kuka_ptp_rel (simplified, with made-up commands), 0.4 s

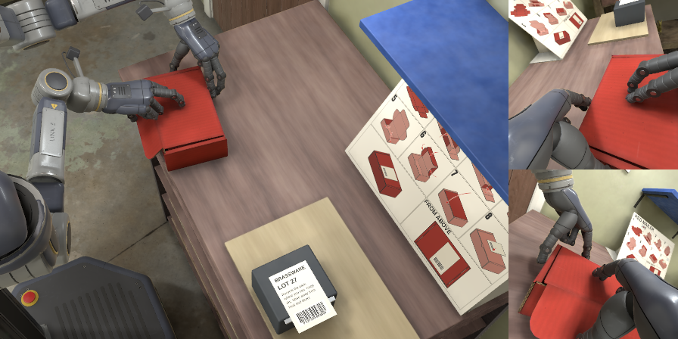R joints -84 33 17 63 -69 -84 89, 389 196 822, 42 0 -91, 87 -29 40, 96, tips 16 -12 123, 23 104 125, 6 107 125, -10 40 66, -21 39 60. L joints 51 50 -61 65 82 -85 -51, 498 237 816, -26 -17 -95, -53 85 0, 96, tips 16 10 123, 24 -106 124, 7 -106 125, -10 -40 66, -21 -39 59. Torso joints 559. Base. Camera 210 -648 1878, 24 48 -84, 90 -45 0

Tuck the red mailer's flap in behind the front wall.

R: PTP_REL {A1 -0.01, A2 -0.98, A3 -1.46, A4 -2.40, A5 -3.00, A6 0.78, A7 4.10}
R: GRIP(90.2)
L: SET_thumb({thumb_x -0.4, thumb_y 1.2, thumb_z -0.3})
